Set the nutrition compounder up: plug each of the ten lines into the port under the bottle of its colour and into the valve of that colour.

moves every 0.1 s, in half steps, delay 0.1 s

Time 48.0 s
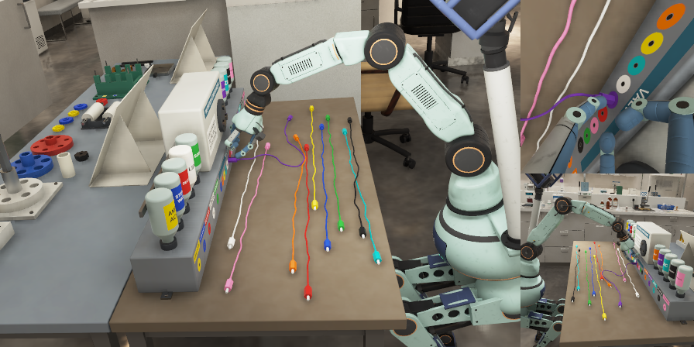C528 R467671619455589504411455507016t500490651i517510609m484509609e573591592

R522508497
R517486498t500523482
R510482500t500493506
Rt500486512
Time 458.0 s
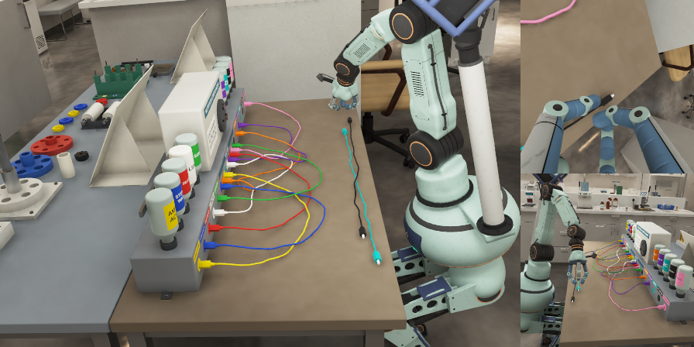C528 R560668692500580560585469542017t500481646i490494627m483510647e592574587

R533532520496522502500
R516536509494510498500
R505524504
R502508501
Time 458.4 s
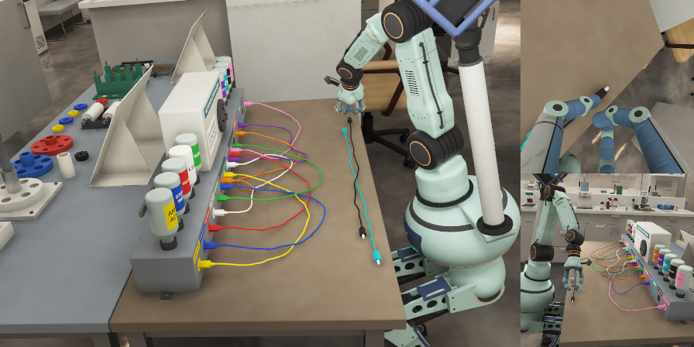C528 R567675696508582557592472528017t500481646i490494627m483510647e588575593

hold
hold
R501510511498498499500
R501520521498496499500
R501530521500496500500
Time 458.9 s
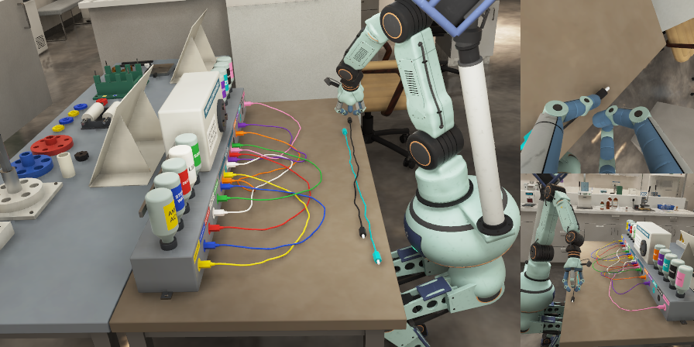C528 R568675696508582557592472528017t500481646i490494627m483510647e587575595

R500532513501496498500
R499526504
R499520502500498500500
R501510498
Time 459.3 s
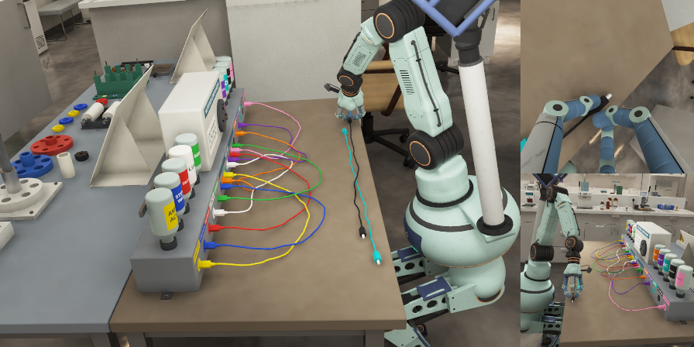C528 R568682700507582557590470531017t500481646i490494627m483510647e584576601

hold
R500500500
hold
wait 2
Rt500511500m511494499
